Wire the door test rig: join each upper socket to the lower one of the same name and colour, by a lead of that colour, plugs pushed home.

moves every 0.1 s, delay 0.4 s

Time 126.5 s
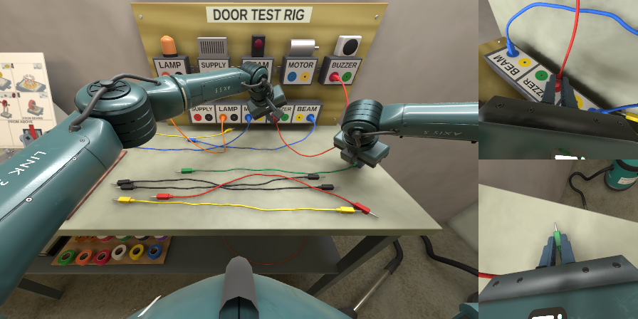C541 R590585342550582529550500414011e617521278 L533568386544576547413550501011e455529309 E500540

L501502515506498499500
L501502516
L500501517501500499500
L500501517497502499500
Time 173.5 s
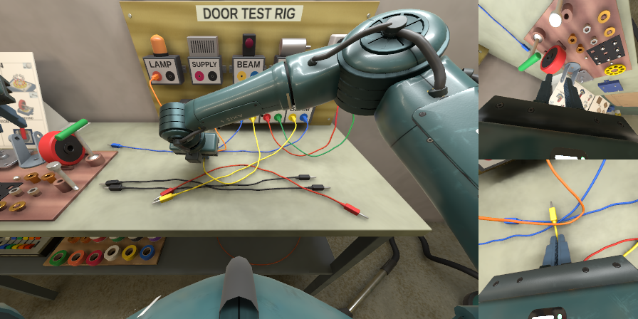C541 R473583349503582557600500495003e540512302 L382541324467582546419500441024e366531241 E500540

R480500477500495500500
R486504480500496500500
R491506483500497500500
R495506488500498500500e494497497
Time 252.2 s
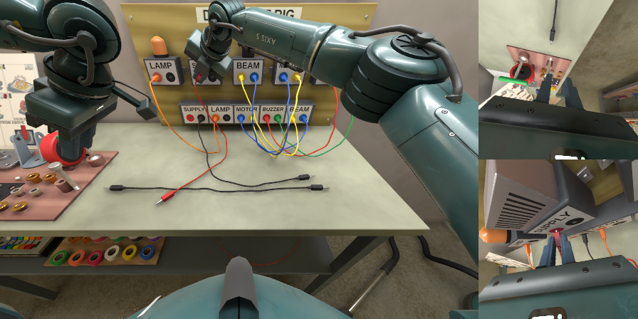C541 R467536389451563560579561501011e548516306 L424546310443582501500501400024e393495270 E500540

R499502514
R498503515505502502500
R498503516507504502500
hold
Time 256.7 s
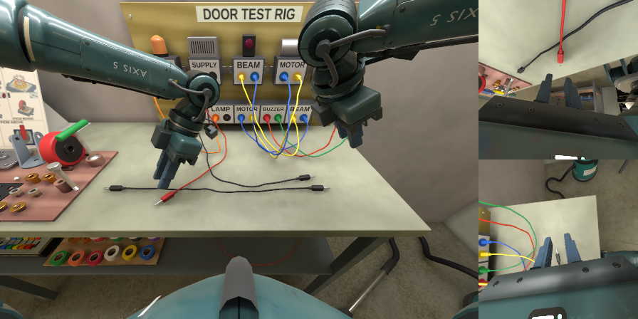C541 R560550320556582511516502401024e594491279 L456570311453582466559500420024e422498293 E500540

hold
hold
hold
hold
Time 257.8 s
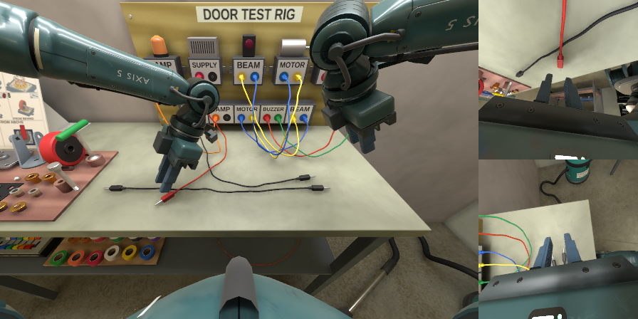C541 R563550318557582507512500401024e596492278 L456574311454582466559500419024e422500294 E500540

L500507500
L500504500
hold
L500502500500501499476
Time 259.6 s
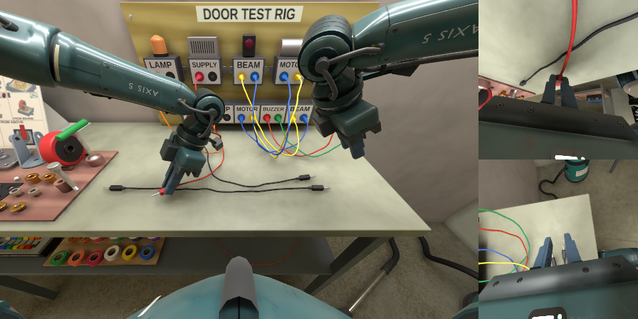C541 R559555318557582506510500401024e593493281 L457576313450582472549500413011e424501296 E500540

R497515500 L503487520500519500500
R499510500 L503489520500519500500
R500505500 L503491521500519500500
L503492522500519500500e502497498
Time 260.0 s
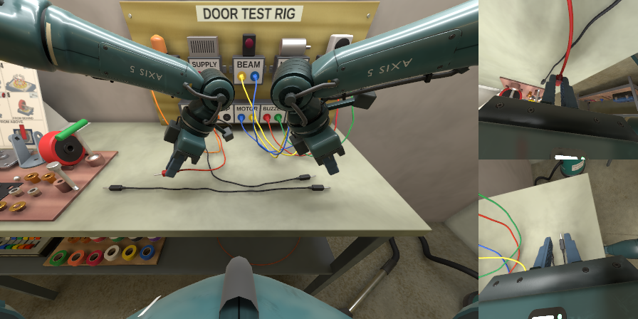C541 R552566318557582503506500400024e585495289 L459569319445582485526500403011e427498294 E500540

L503493522500519500500e501497498
L503494522500519500500
L502495523500519499500
L502496524500519499500
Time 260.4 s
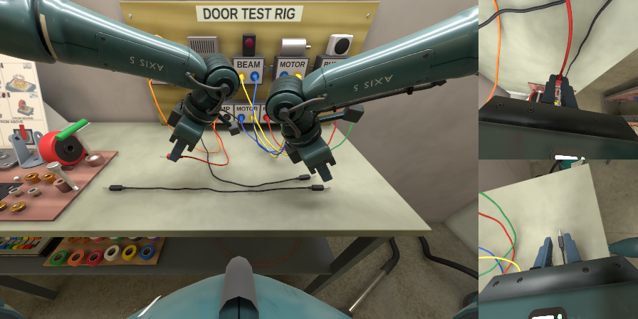C541 R551572318557582503505500400024e584497291 L460563329443582504493500400011e427497294 E500540

L502497524501519500500
L501498523501519500500
L501498523500519500500
L500498523500519500500
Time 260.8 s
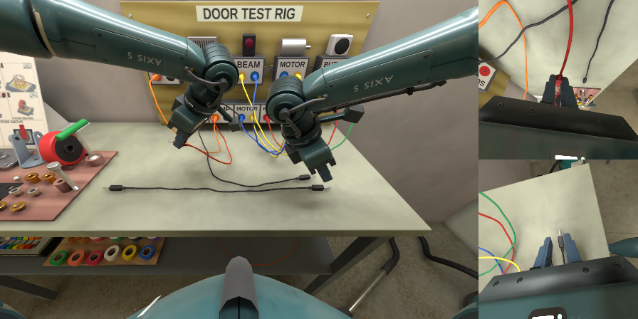C541 R551572318557582503505500400024e584497291 L461561339446582520465500406011e426497294 E500540

L499499523500519500500
L498500523500519499500
L497500523500518499500
L495501522500518500500e486505498
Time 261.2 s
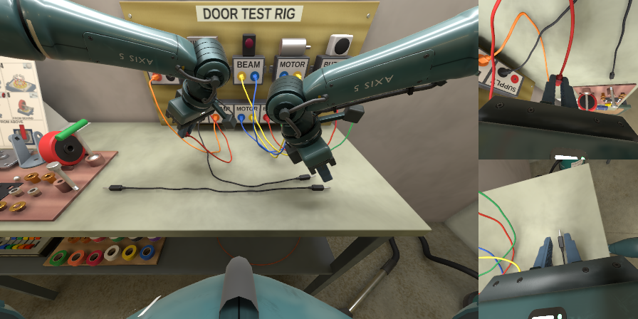C541 R551572318557582503505500400024e584497291 L462559349454582535440500420011e423498294 E500540

L492503521501519500500e483505496
L489505520501519500500
L488507519500519500500
L489508519500519500500
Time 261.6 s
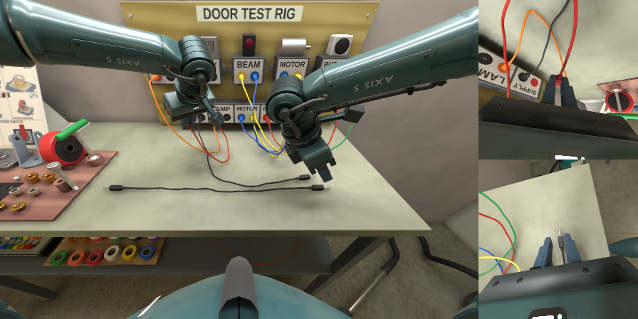C541 R551572318557582503505500400024e584497291 L461559359466582546420500440011e418501294 E500540

L492509519500519499500
L494510519500519499500
L497511519500516500500
L499511517500513500500
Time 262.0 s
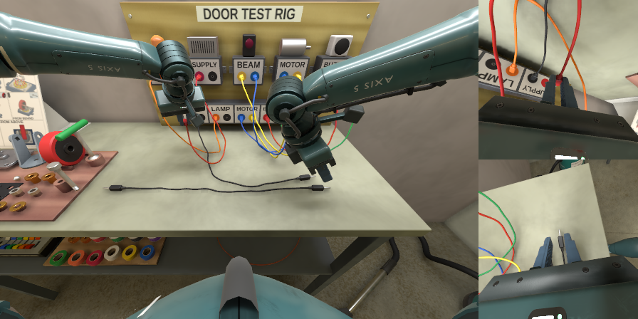C541 R551572318557582503505500400024e584497291 L457561368480582554406500466011e410505292 E500540

L500508513500508500500
L500505509
L500503504
L500501501
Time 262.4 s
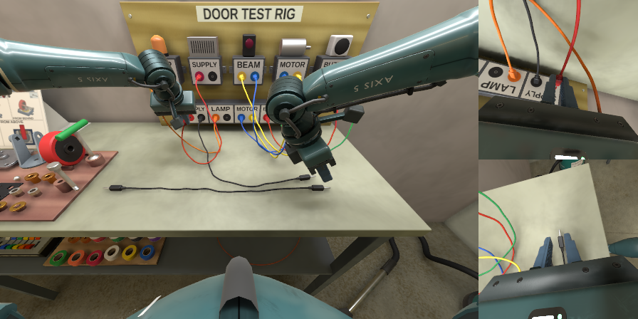C541 R551572318557582503505500400024e584497291 L454565377496582557400500492011e404511292 E500540

hold
hold
hold
R500507500500501500500 L500500502501501500500
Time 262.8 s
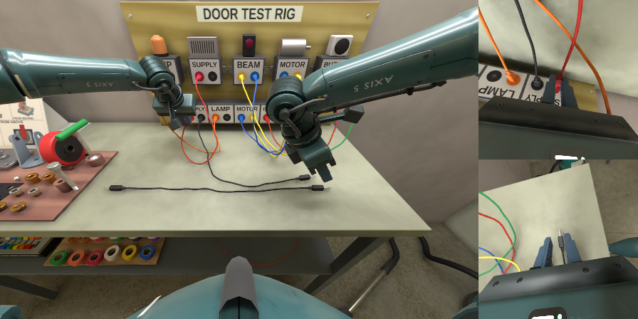C541 R551572318557582503505500400024e584497291 L454568381500582557400500499011e404514294 E500540

R499515500500502500500 L499501505
R499520500500502500500 L499502506
R499521500500502500500 L500501504
R500519500 L501500504
R500515500500501500500 L500500506
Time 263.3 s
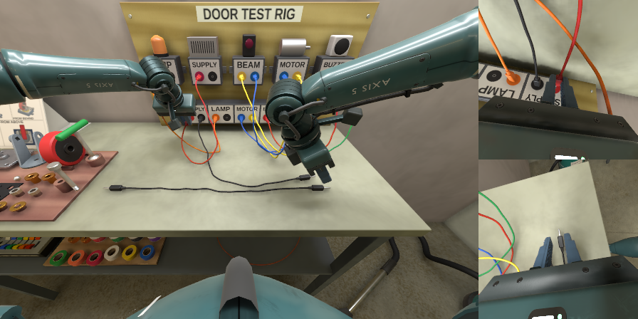C541 R551574318557582502504500400024e584498291 L454568382500581558400500500011e404514294 E500540

R500510500 L500501509
R500507500 L500501510501500500500
L499501508
R500502501 L499501506
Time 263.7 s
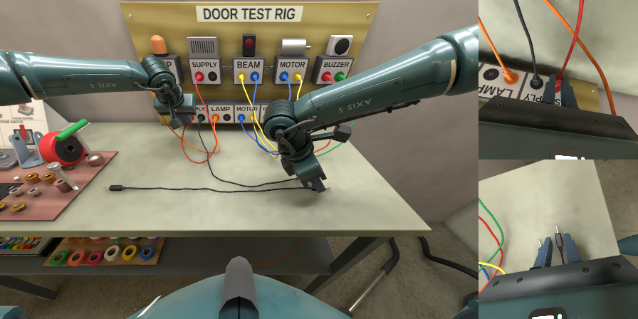C541 R551583318558582501501500400024e582502295 L454568384500581558400500500011e405515295 E500540

hold
hold
R500502501500500501476 L499501506
L499501510502500500500
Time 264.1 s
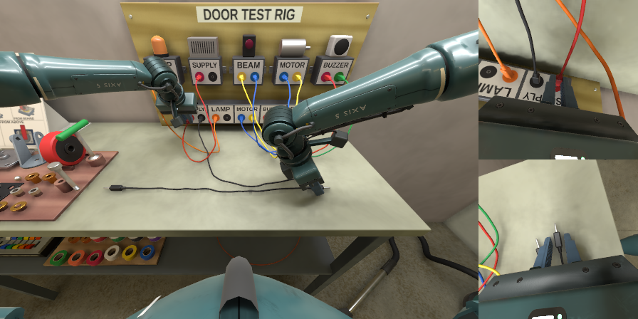C541 R551585318558582501501500400024e582504296 L454568387500581559400500500011e406516296 E500540

L499502513503500500500
L499503516504500500500
L499503517502500500500
L499503515
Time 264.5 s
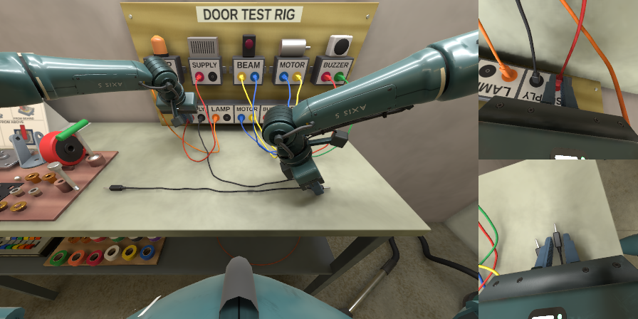C541 R551585318557582500501499400017e582504296 L454568388500581559400500500011e407516297 E500540

L499504516
L499504517504500500500
hold
L499504517505501500500
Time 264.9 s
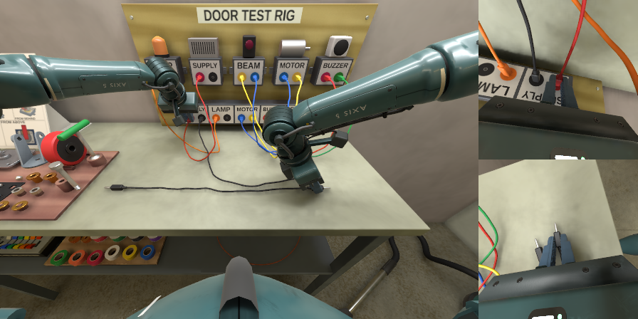C541 R551585318557582501501500400011e582504297 L454568390500581558400500500011e408517299 E500540

hold
hold
L499504517
hold
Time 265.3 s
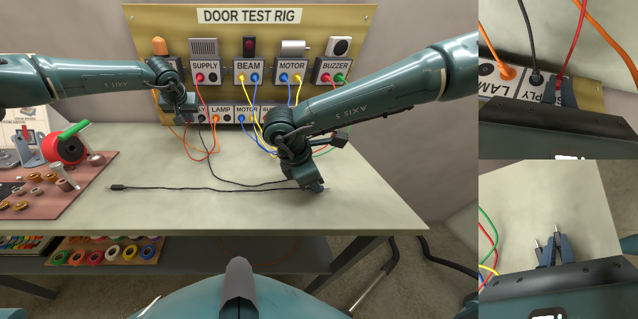C540 R551585318557582501501500400011e582504297 L454568390500581558400500500011e409517299 E500540

R500503504
R500504505
R500504505
R500504505500500500500
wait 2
L499502509502500500500
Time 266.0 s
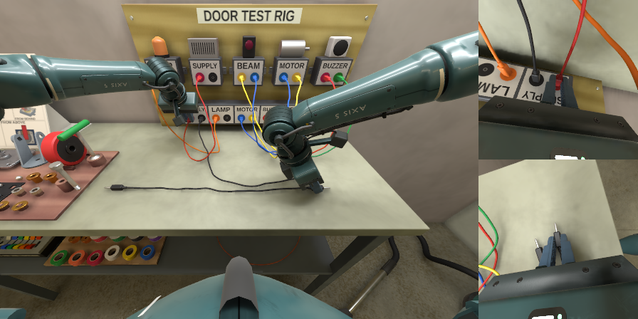C540 R551585319557582501501500400011e582504297 L454568390500581559400500500011e409517299 E500540

L499500502500500500513
L499500501
L500501500
hold
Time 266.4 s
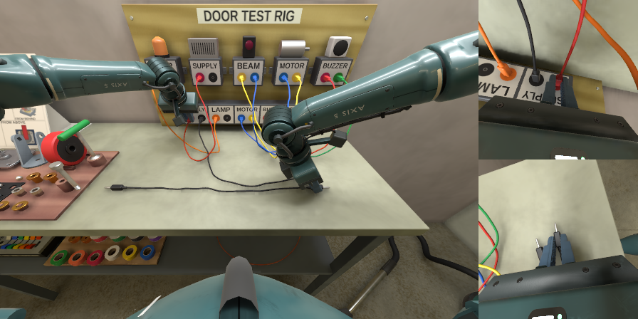C540 R551585319557582501501500400011e581504298 L454568390500581559400500500011e409517299 E500540

hold
hold
L500499499
L500492494
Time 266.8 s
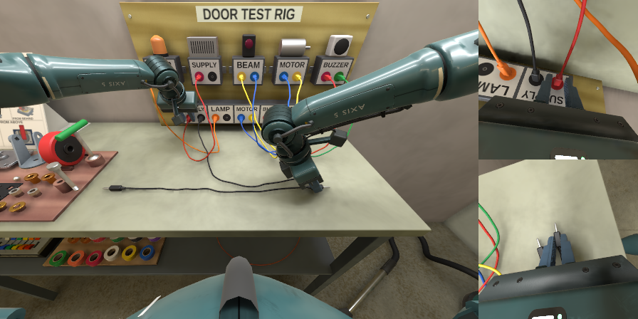C541 R550585318558582500501500400011e581504296 L454568389500581558400500500024e408517298 E500540

L500484487500499500500e495486491
L501483474499493500500
L501487462499487500500
L500493458500483500500
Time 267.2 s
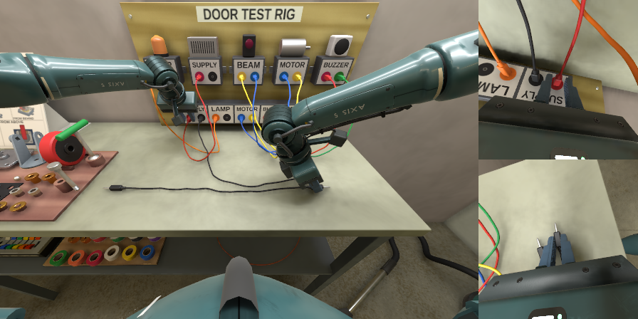C541 R550585319558582500501500400011e581504296 L454568389500581559400500500024e408517297 E500540

R500503501 L500498457500481500500
R499494501500499500500e499493497 L500501457499481500500
R496481502501497500500e499487493 L498502457499481500500
R491466503501491500500e499482488 L495503457499481500500
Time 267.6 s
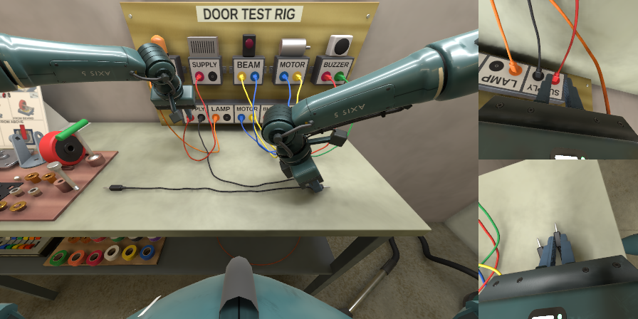C541 R550584319558582500501500400011e581504296 L454561378494581558400500490024e405509292 E500540

R486457504501485500500e499479485 L493503457499481500500
R480455507502482500500e495479486 L488503458499481500500
R475458508502482500500e491482489 L482502461500481500500
R468464507502482500500e486485492 L476503465499481500500
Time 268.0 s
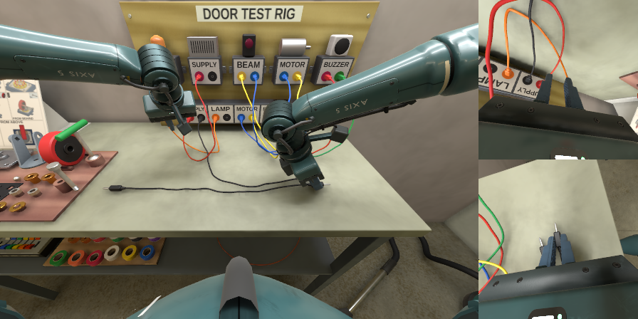C541 R550581319558582502503500400011e581501295 L453561359479581554407500463024e403503287 E500540

R461470506502481501500e480488496 L471503468499481500500
R456476504502481501500e476490498 L466502472499481500500
R454481504502481501500e474492500 L463501476499481500500
R453486507502481501500e473496502 L462502479499481500500
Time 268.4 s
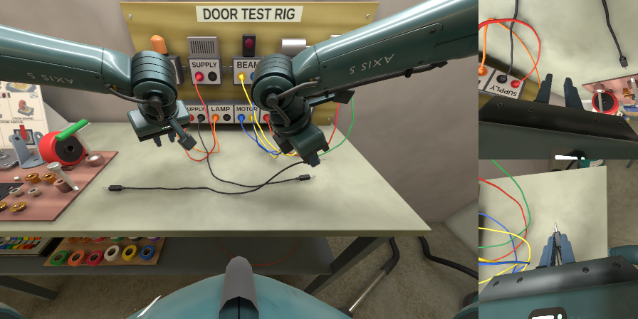C541 R541562322555582518528503404011e579493289 L448562341465581546421501439024e402499283 E500540

R452489511502482502500e473499503 L463504481500481500500
R455494518501482502500 L468508483500483500500
R458499527501481501500 L475512486499486501500
R465505535502481502500 L486514493499491501500
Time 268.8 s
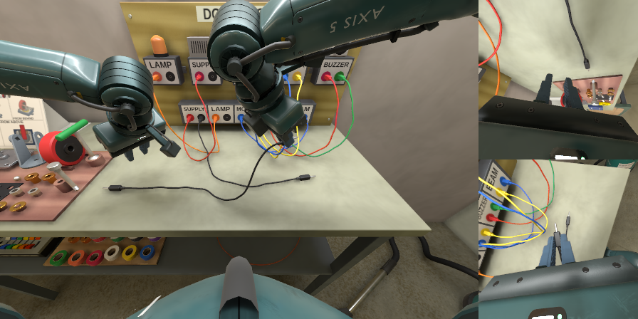C541 R525552324547582533550506414011e569488288 L436563329455582535439500421024e394500277 E500540

R472510540502481502500 L495513498500495500500e501502502
R478514543501481502500 L500507500
R481516545501481502500 L501502500
R486519546501481502500
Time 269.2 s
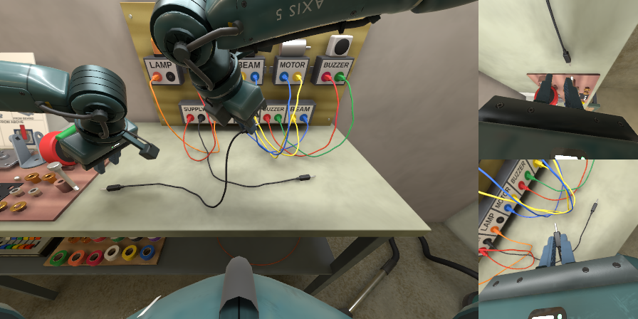C541 R503548332533582548575509434011e558490291 L420567321447582521464500407024e387504271 E500540

R491522545501481502500
R495524544501482503500e509523514
R498524541501483503500e509522512
R500521536501485502500
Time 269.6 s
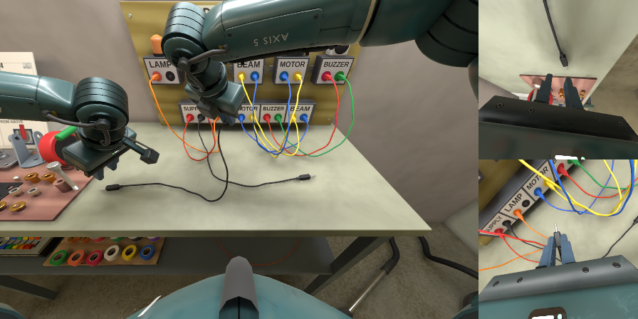C541 R492553350515581556590512458011e555498297 L419570320446582518468500405024e387504271 E500540

R501519531501487502500
R500516525500491501500
R499513520500494501500
R498509514
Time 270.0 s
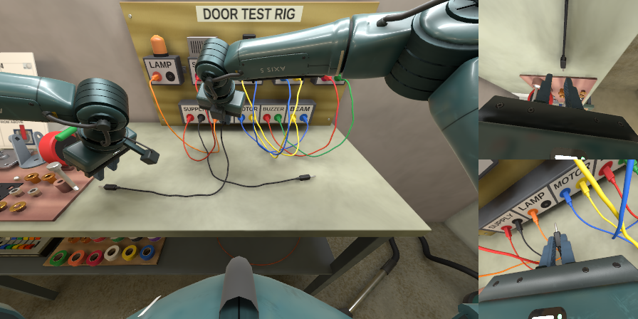C541 R488561366499581559597515481011e557508303 L419570320446582518468500405024e387504271 E500540

R499506509500498500500
R500503504500499500500
hold
hold
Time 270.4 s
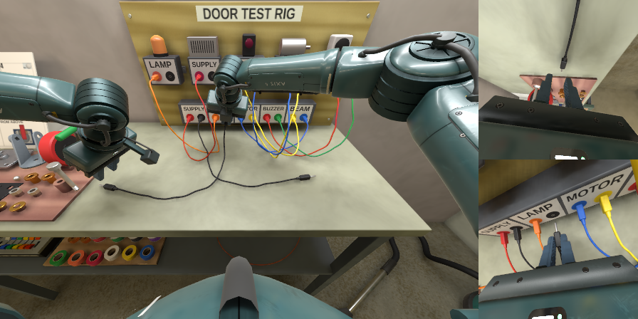C541 R488569379487581558599517499011e558516306 L419570320446582518468500405024e387504271 E500540

hold
hold
hold
hold
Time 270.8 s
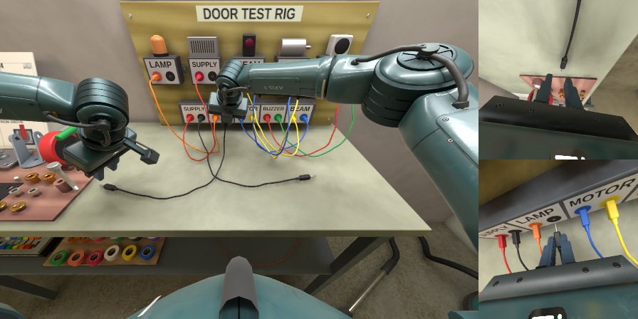C541 R488571382486580558598517500011e557518307 L419570320446582518468500405024e387504272 E500540

R500499499
R500498497
hold
hold
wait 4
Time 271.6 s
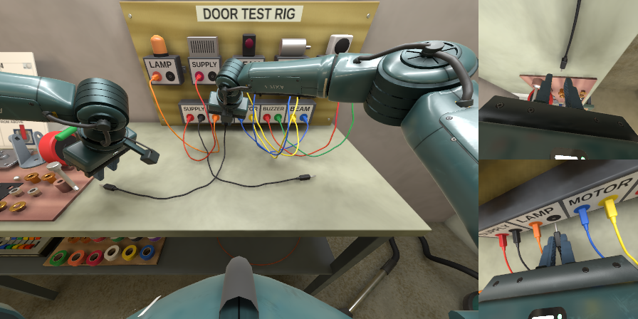C541 R488571381486580558598517500011e557518307 L419570320446582518468500405024e387504272 E500540

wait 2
R499500503
R499501506499499500500
R500501507
R501500507
R500500509
R500501510501500500500
R500501507
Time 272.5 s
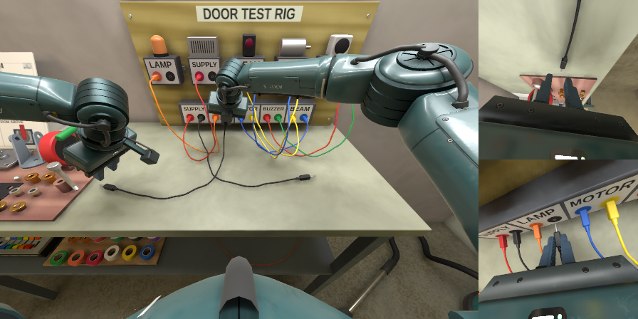C541 R488571382485581557598517501011e556519307 L419570320446582518468500405024e387504272 E500540

hold
hold
hold
R500501506501500500500 L497507499500499500500
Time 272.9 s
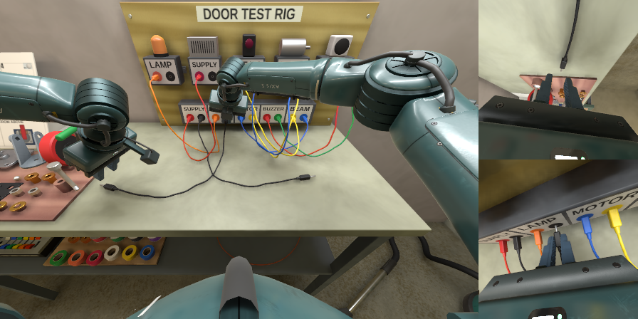C541 R488571385485581557598517501011e554520308 L419570320446582518468500405024e387504272 E500540

R500501510502500500500 L494515499500498500500
R500502512503500500500 L493520498500497500500
R500502515504500500500 L494521499500496500500e496513506
R500503517502500501500 L496520500e495517507
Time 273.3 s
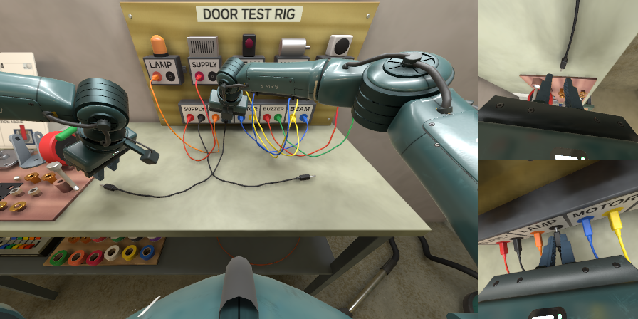C541 R488571386485581557598517501011e554521308 L419570320446582518468500405024e387504272 E500540

R500503517501499501500 L498517501500498500500e497513506
R500503516 L499512501
R500504516504500501500 L500509502499500500500
hold
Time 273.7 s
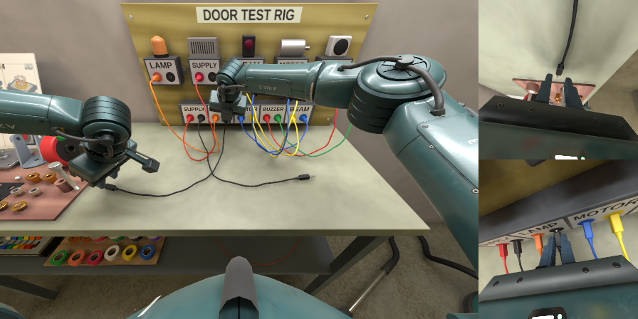C541 R487571388486580558599517501011e552522308 L416576320445582517472500404024e385509274 E500540

L499503503
L499502503500500500476
hold
hold
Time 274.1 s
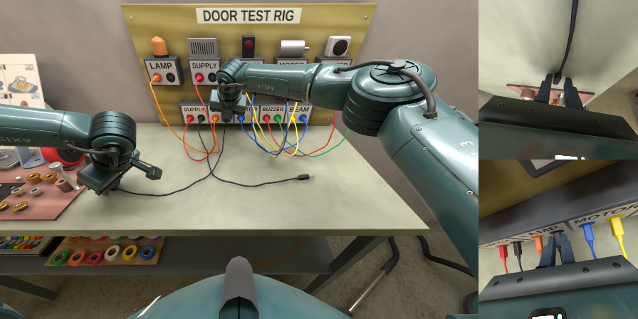C541 R487571389486581557599517502011e551523309 L415582319444582515474501403024e385513276 E500540

hold
hold
hold
hold
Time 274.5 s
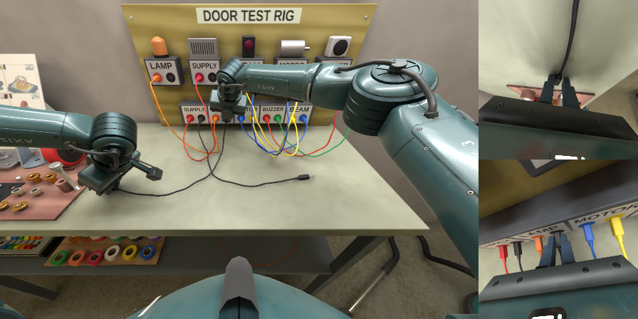C541 R487571389486581557599517501011e551523309 L415583320444582516474501403012e385513276 E500540

hold
L499504504
L499504505
L499504505
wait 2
R500502509502500501500 L500496503
R500500502500500501513 L502486504499502499500
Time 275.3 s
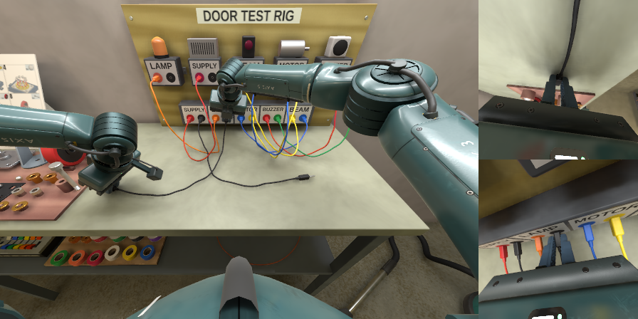C540 R487571389486581557599517501011e551523309 L415583320444581515474501403011e385513277 E500540

R500500501 L504474506500507499500
R500500501 L506465508502512500500
L508462511502514500500
R500498498 L509463515502515499500
